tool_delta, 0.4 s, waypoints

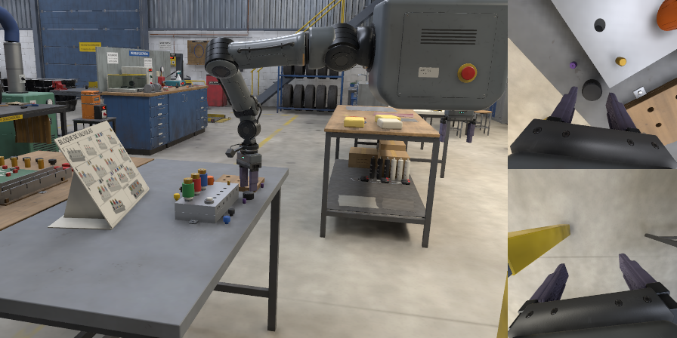R 800 280 1749, 0 100 0, -100 0 5, 94. L -12 437 1576, 0 100 0, -53 0 85, 54. Base. Camera 485, 0 23 97, 100 -2 0

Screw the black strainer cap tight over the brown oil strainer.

R500500500 L500500531 B500500500
